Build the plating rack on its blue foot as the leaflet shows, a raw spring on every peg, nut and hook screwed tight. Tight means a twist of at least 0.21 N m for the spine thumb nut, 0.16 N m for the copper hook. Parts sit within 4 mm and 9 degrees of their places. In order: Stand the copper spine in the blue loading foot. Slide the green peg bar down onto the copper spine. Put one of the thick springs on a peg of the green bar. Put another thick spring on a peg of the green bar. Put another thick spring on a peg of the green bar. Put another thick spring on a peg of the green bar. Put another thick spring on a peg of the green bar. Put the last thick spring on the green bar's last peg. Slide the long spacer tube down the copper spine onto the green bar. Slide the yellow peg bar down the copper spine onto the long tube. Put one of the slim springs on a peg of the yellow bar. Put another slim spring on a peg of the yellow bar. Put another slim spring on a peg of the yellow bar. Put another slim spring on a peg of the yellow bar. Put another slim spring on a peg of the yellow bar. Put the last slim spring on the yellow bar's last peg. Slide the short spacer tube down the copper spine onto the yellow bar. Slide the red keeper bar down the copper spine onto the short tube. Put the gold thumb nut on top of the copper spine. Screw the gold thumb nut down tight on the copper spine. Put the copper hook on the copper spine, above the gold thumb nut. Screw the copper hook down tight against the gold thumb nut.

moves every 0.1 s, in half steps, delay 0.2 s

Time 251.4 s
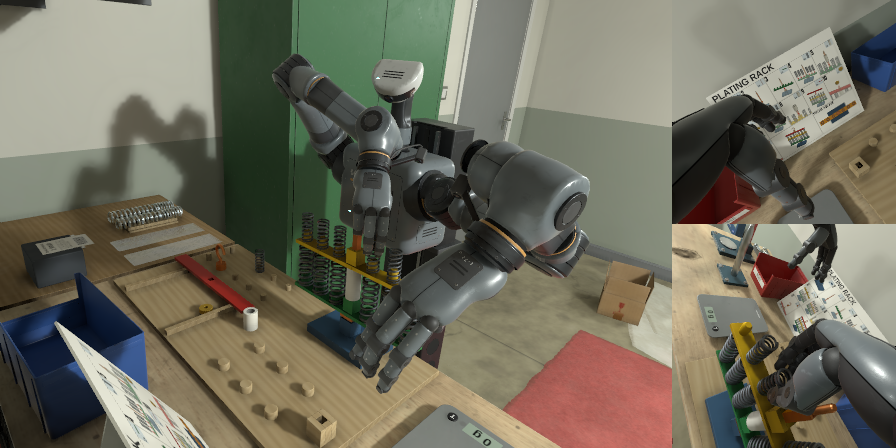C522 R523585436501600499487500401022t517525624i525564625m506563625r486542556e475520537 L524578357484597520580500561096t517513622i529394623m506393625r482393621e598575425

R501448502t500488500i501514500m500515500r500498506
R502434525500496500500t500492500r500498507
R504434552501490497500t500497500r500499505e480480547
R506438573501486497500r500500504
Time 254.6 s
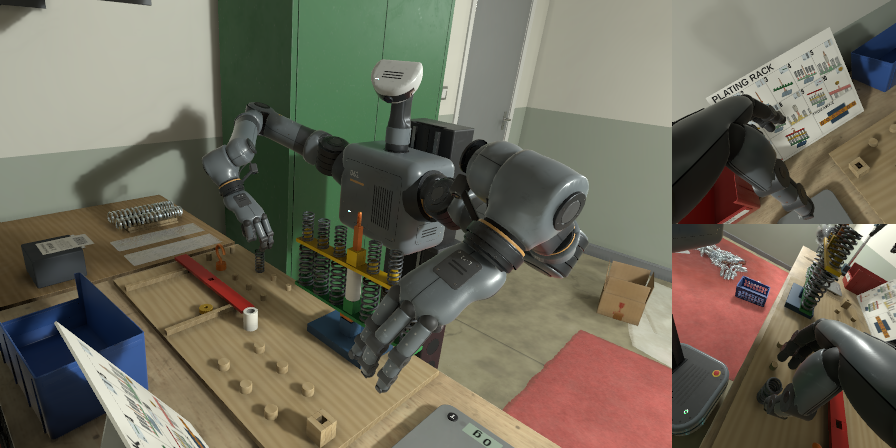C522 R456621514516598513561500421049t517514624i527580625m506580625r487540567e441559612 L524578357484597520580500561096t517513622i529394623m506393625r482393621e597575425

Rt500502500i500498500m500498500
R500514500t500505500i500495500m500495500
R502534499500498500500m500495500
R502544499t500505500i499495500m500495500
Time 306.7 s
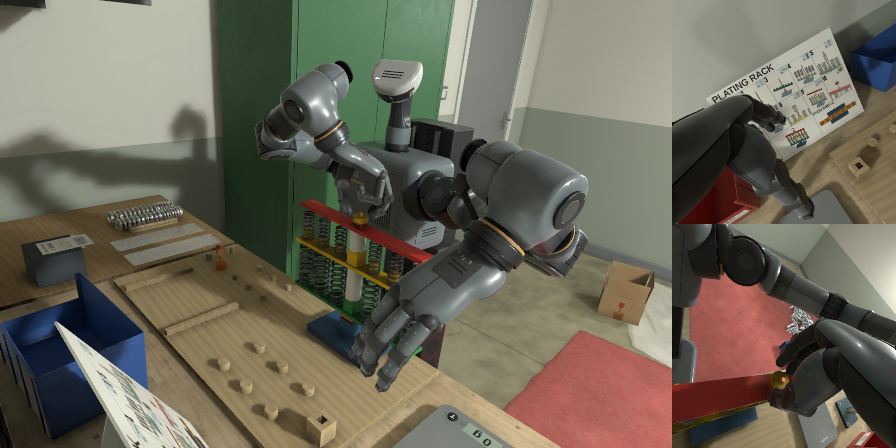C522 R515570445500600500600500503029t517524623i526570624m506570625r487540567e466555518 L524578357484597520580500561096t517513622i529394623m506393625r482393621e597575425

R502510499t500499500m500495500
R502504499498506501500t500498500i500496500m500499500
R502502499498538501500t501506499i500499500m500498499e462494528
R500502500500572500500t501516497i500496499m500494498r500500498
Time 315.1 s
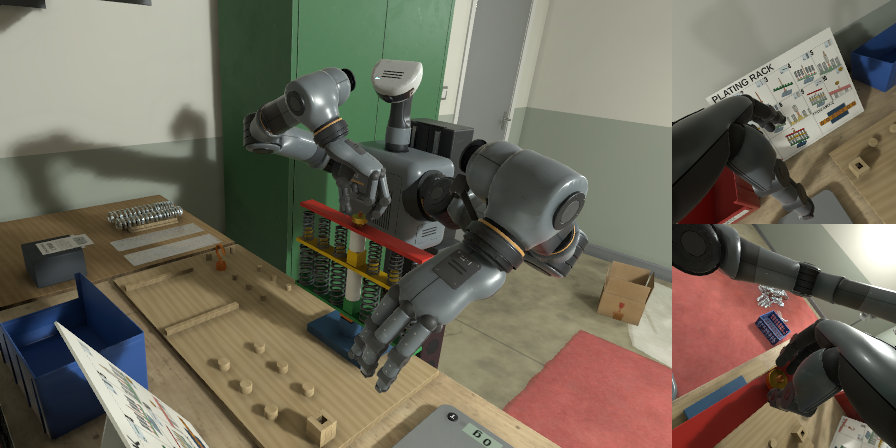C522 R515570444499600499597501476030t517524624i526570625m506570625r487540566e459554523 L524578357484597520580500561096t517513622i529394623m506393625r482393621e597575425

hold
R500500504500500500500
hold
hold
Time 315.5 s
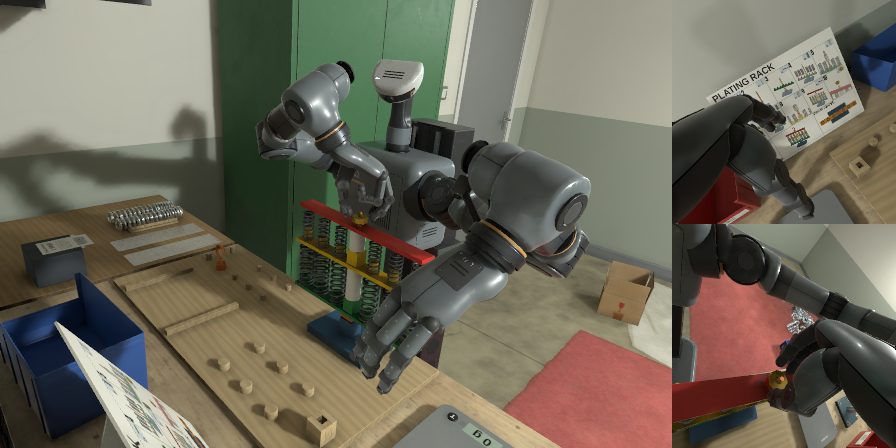C522 R516571444500600501600500503030t517524624i526570625m506570625r487540567e466555518 L524578357484597520580500561096t517513622i529394623m506393625r482393621e597575425

hold
hold
hold
R499500503
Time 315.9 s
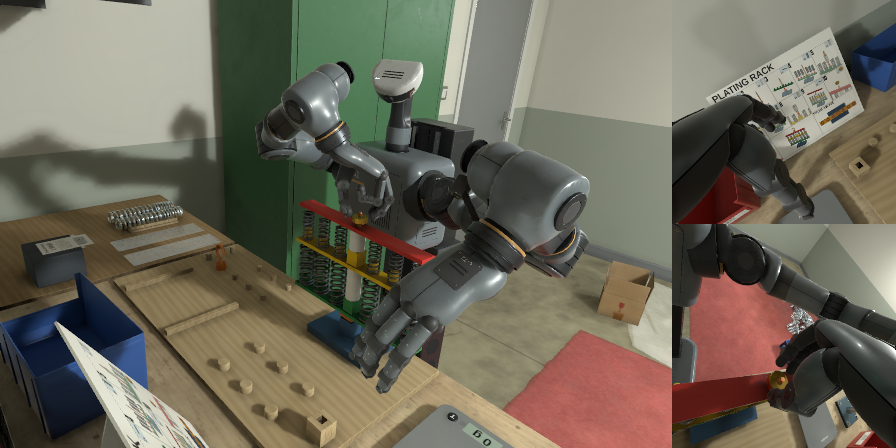C522 R516571444500600500600500503030t517524624i526570625m506570625r487540567e466555518 L524578357484597520580500561096t517513622i529394623m506393625r482393621e597575425

hold
hold
hold
R502506499501502502500t500505500i499493500m500495500e499494503
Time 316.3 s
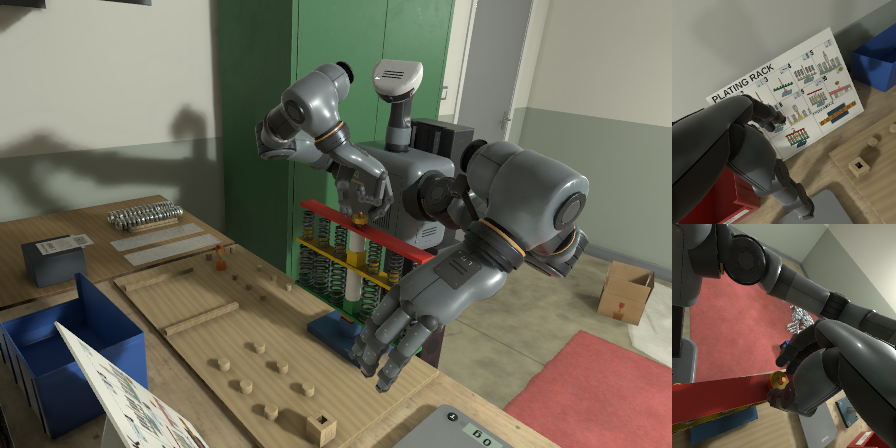C522 R516571445500600500600500503030t517524624i526570625m506570625r487540567e466555518 L524578357484597520580500561096t517513622i529394623m506393625r482393621e597575425

R504512498
R502510499498502501500t500505500i499493499m500495500
R500506500497508499500t500501500i500498500m500499500
R499502498499538498500t501510497i500495498m500496498r500500499
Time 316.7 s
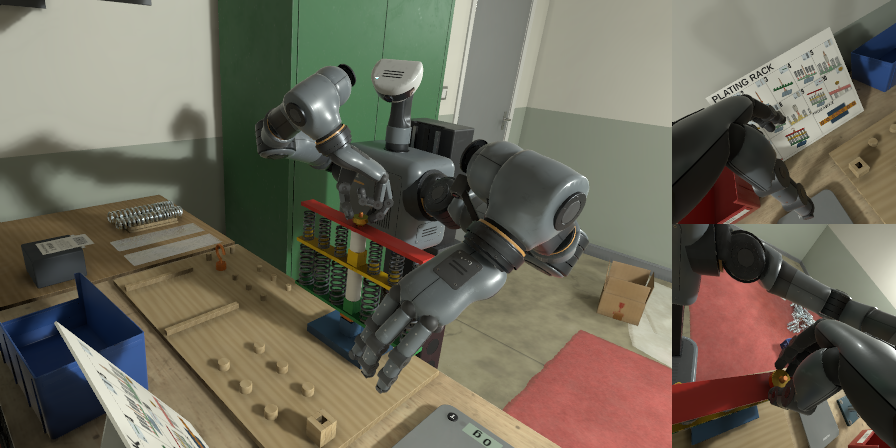C522 R516572444499600501600501502024t517525624i525565625m506567625r487540567e466554518 L524578357484597520580500561096t517513622i529394623m506393625r482393621e597575425

R499502498500572500500t502519495i499492498m500493497r500500497
R498502501500588500500t503524493i499489497m500490496e441476561
R498500501499594498500t503522493i499489497r500500497
R500500500497594499500i499488496m500489496r500500497
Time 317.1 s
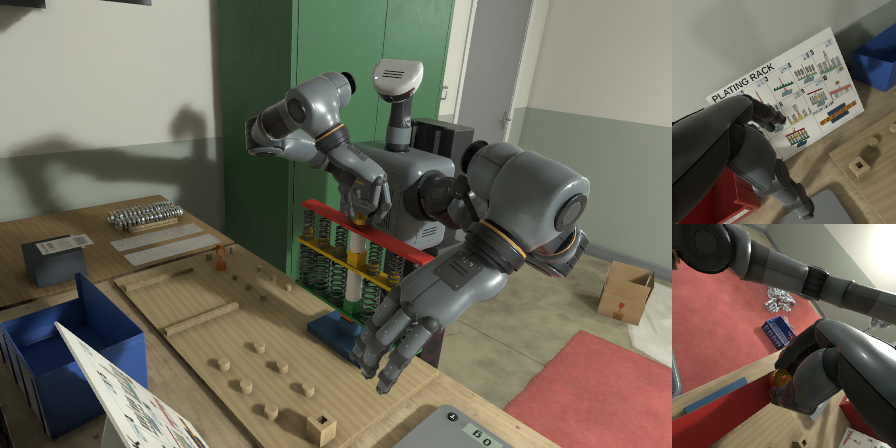C522 R516573444499600500594501465022t516527623i525564625m506566624r487540565e459555523 L524578357484597520580500561096t517513622i529394623m506393625r482393621e597575425

R502502499498594501500r500500497
R501502497500594500500r500500497e510428541
R499500498500594500500
R500500500500594500500t504522493r500501497
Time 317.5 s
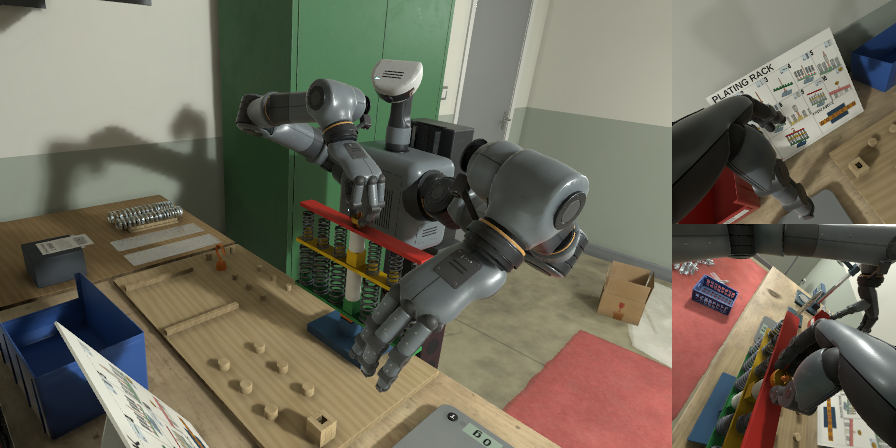C522 R516573444499600500549501413021t516527623i525564625m506566624r487540561e452544536 L524578357484597520580500561096t517513622i529394623m506393625r482393621e597575425

R499500498498594501500
R499500498498594501500e566444493
R500500500500594500500t504522493r500501498
R498500501500594500500
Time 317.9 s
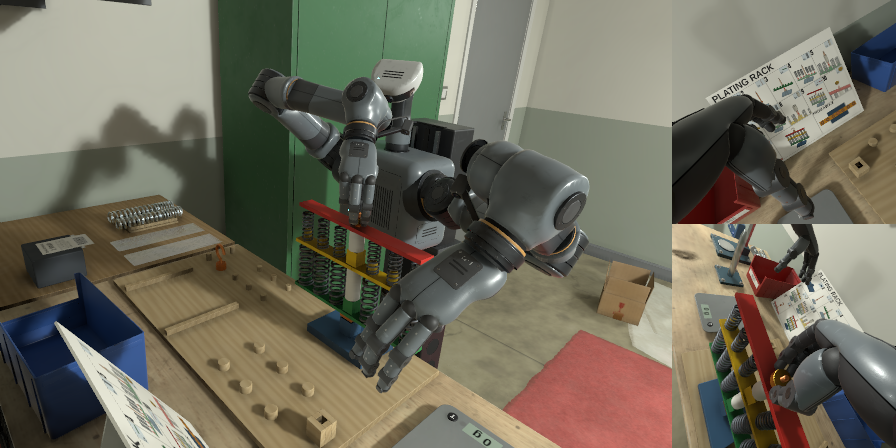C522 R516573443499600500480500402021t516527623i525564625m506566624r487541558e460530539 L524578357484597520580500561096t517513622i529394623m506393625r482393621e597575425

R498500501500588500500e581474471
R500500500498554501500
R501500502498518501500
hold
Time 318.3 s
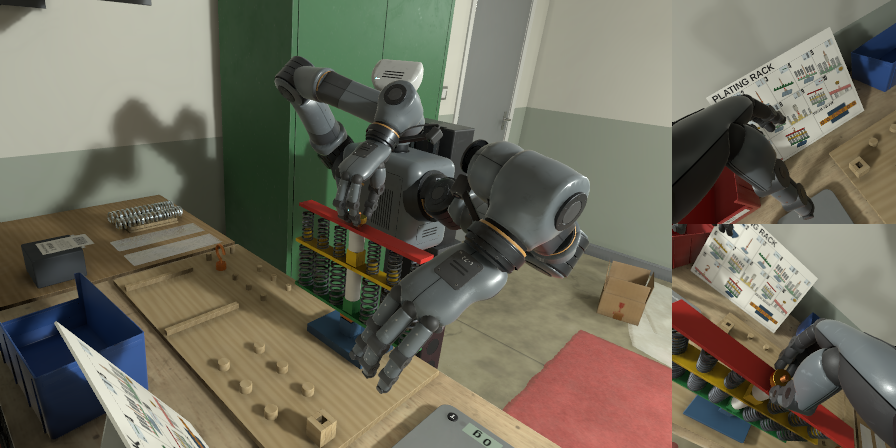C522 R515573443500600500424500435021t516527623i525564625m506566624r486542556e477522534 L524578357484597520580500561096t517513622i529394623m506393625r482393621e597575425

hold
hold
hold
R500492500500486500500t503517495i499492497m500492497
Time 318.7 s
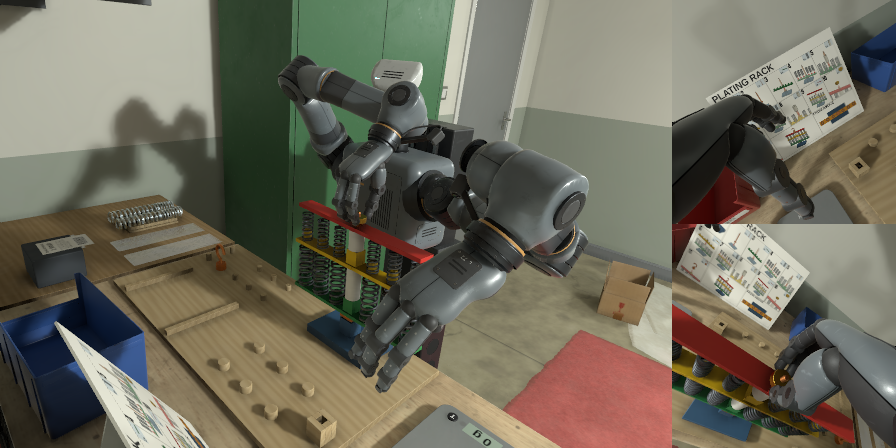C522 R515573444500600499422499438021t516527623i525564625m506565624r486542556e479521534 L524578357484597520580500561096t517513622i529394623m506393625r482393621e597575425

R500486500502466499500t501506499i500497499m500497499
R498486501500436500500t499500500i500501500m500501500
R498488501500410500500t499499500m500501500e422526532
R500494504499400498500t499498500i500501500m500502500e418540527
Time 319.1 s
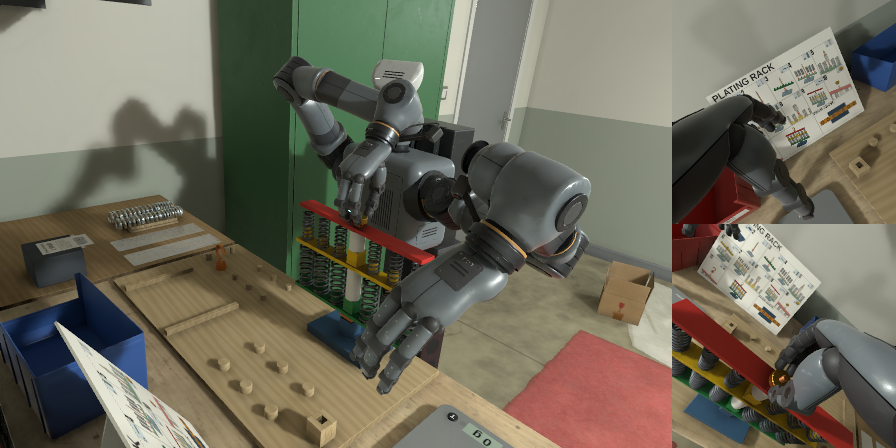C522 R516572443500600501435500424023t517526624i525565625m506566625r486542556e476522535 L524578357484597520580500561096t517513622i529394623m506393625r482393621e597575425

R502500504499396498500t500497500i500503500m500503500
R500502500501396497500i500505500m500503500r500499504
R499502498502396499500r500499505
R500502500501394497500r500499505e471574471
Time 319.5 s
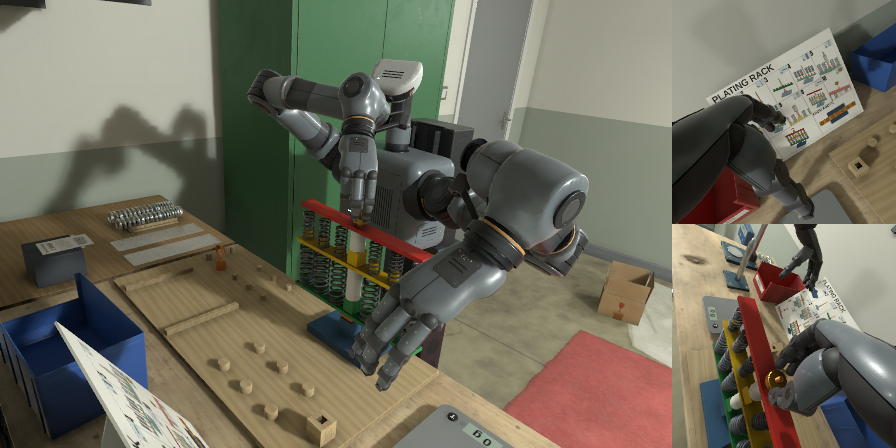C522 R516571444499600500504500400027t516524624i525567625m506568624r487542556e459530540 L524577358484597520580500561096t517513622i529394623m506393625r482393621e597575425

R503500501501394497500r500499506
R503500501501396497500r500499505
R501500502501396497500
R501500502502396499500r500500502e561530432
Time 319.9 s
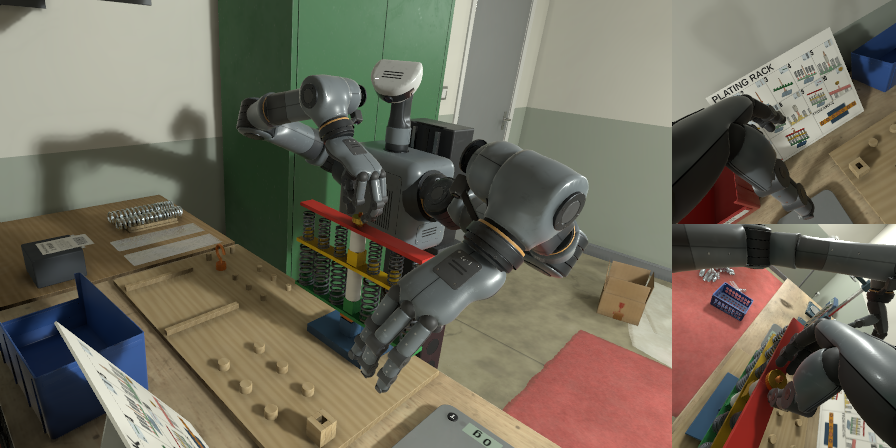C522 R516570444499600501574501433030t516524623i526570625m506570624r487540564e452546534 L524578357484597520580500561096t517513622i529394623m506393625r482393621e597575425

R503502501502402499500
R505502502502438499500
R505502502502478499500
hold
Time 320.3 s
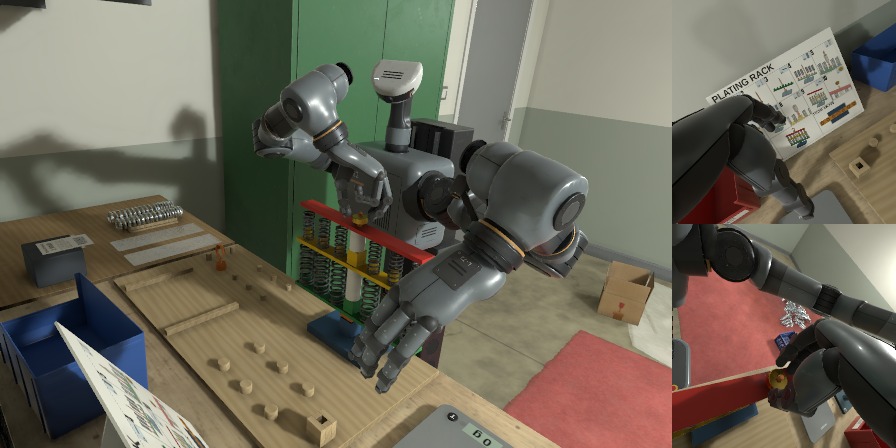C522 R515571444500600501600500499030t516524623i526570625m506570624r487540566e464554520 L524578357484597520580500561096t517513622i529394623m506393625r482393621e597575425

hold
hold
hold
hold
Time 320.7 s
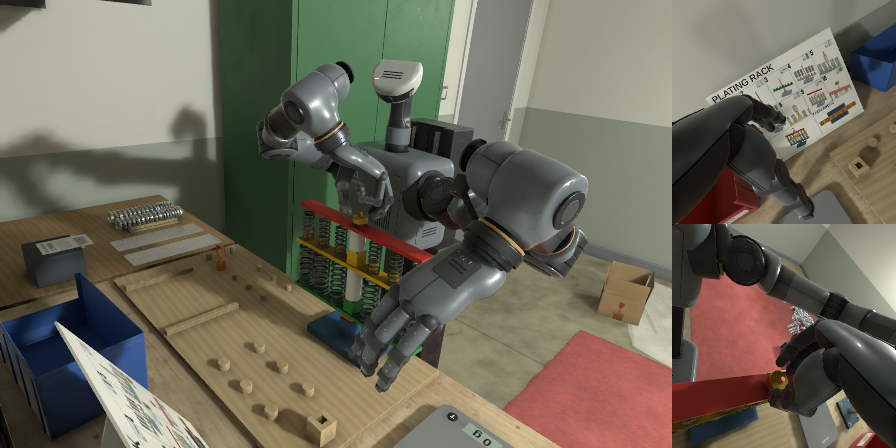C522 R516571444500600501600500503030t516524623i526570625m506570624r487540566e467554518 L524578357484597520580500561096t517513622i529394623m506393625r482393621e597575425

R502498499
R500498500
hold
hold
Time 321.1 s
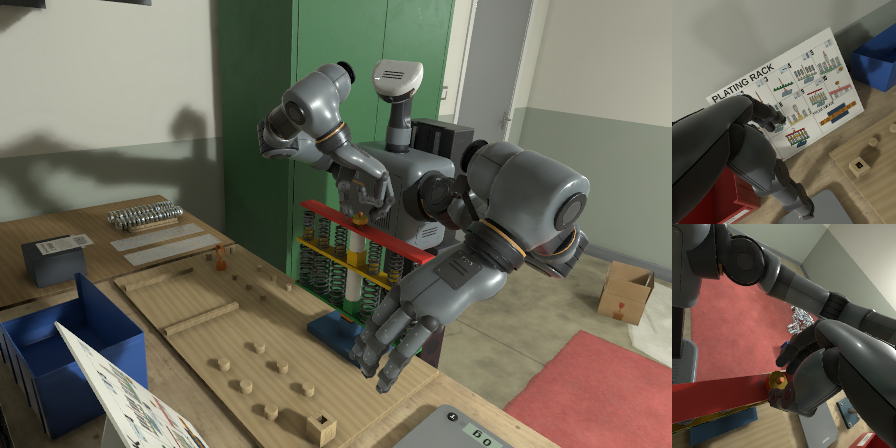C522 R516571444500600501600500503030t516524623i526570625m506570624r487540566e467554518 L524578357484597520580500561096t517513622i529394623m506393625r482393621e597575425

R501508502500502500500t500503500i500497500m500497500
R502516504500504500500t500505500i500495500m500495500
R501512502498502501500t501500500i500495500
R500504500496506500500i499495500m500498500
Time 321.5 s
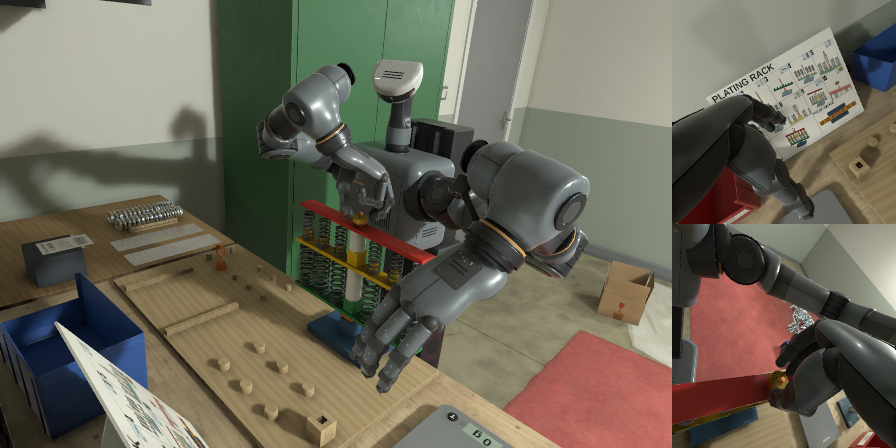C522 R516572444500600501600500502028t516524624i525569625m506568624r487540566e467555518 L524578357484597520580500561096t517513622i529394623m506393625r482393621e597575425

R502500499497538499500t501505499i500498499m500498499e460496529
R500500500500574500500t501516496i500496498m500496498r500500498
R498500501500590500500t502523494i500493498m500492497r500500497
R501500502499592498500t502523493i499491497m500491496e454462562
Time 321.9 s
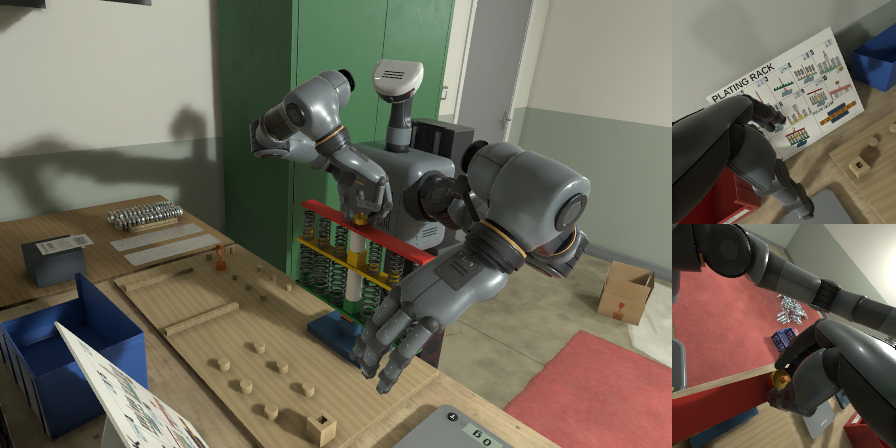C522 R516573444499600500598501482024t517524624i525565625m506565624r487540566e462555521 L524578357484597520580500561096t517513622i529394623m506393625r482393621e597575425

R503500501499592498500t503521494i499490497r500500497
R502500499500594500500i499489497m500490496r500500497
R501498497500594500500
R501498497498592501500r500500497
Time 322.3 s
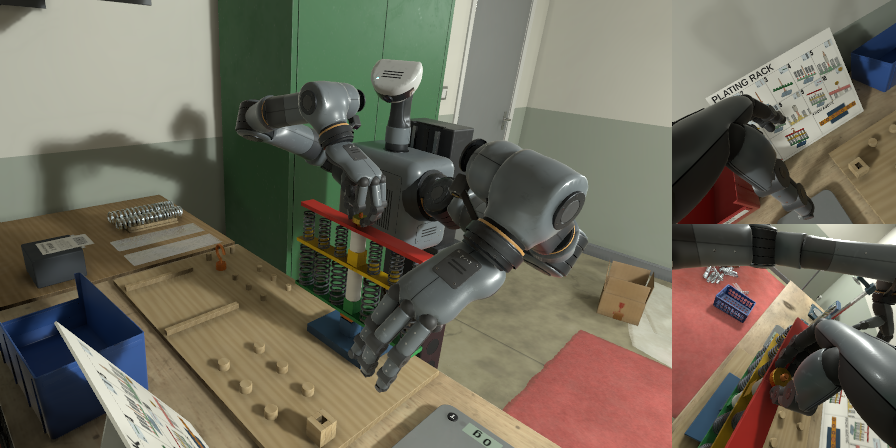C522 R516573444500600500563500422021t515528623i525565624m506565624r487540563e452547533 L524578357484597520580500561096t517513622i529394623m506393625r482393621e597575425

R499500498498594501500e544428517
R500500500500594500500
R500498500500594500500r500501498
R499498498501594502500e579452481
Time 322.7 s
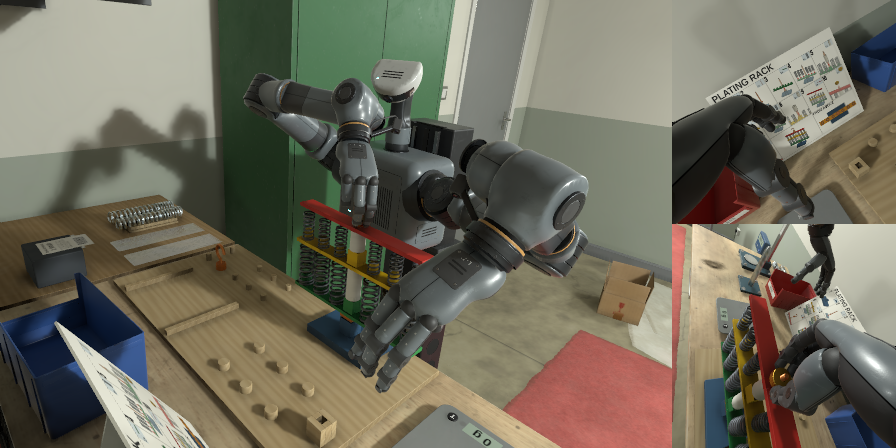C522 R516573444500600500497500400021t515528623i525565624m506565624r487540559e457533540 L524578357484597520580500561096t517513622i529394623m506393625r482393621e597575425

R499498498501596502500
R500498500501588502500r500501499
R500498500499554503500
hold
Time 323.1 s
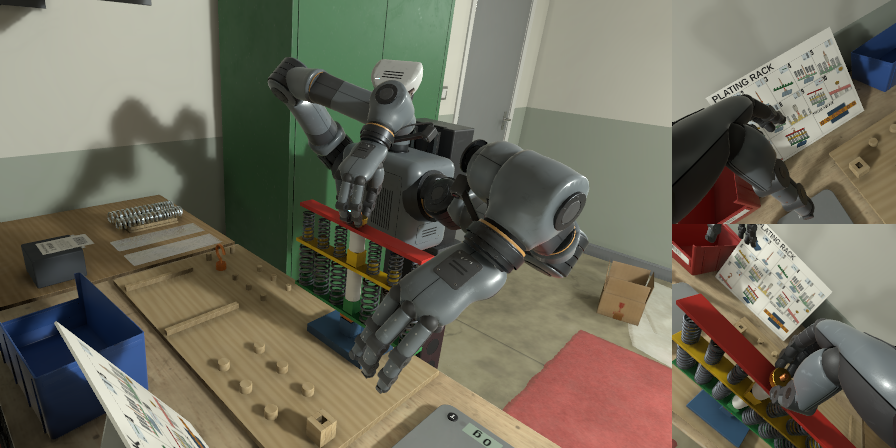C522 R516573443501600500433500426021t515528623i525565624m506565624r487541558e473523536 L524578357484597520580500561096t517513622i529394623m506393625r482393621e597575425

hold
hold
R501498502
R503498501500502500500
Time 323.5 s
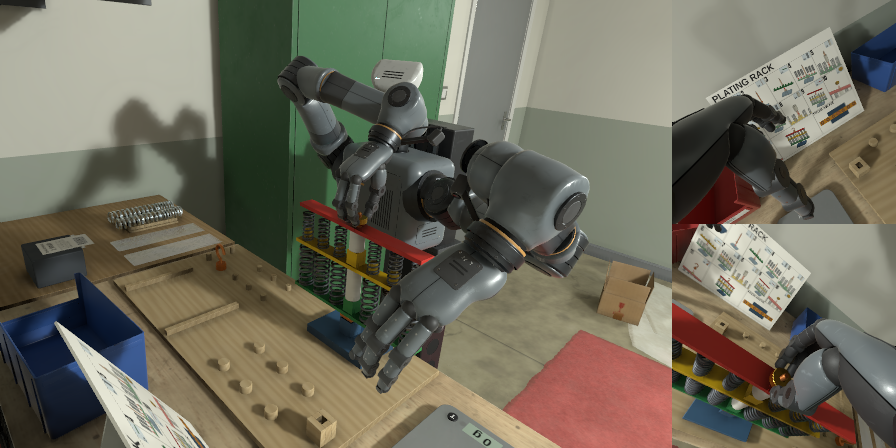C522 R515573443500600499422499437021t515528623i525565624m506565624r487542557e479521533 L524578357484597520580500561096t517513622i529394623m506393625r482393621e597575425

R502494499500494500500t502511498i500495499m500495499
R500488500500478500500t499500500i500499500m500499500e486496512
R498484501500452500500t500499500i500501500m500501500e462502522
R499488503500422500500t500499499i500501499m500502499e430520529
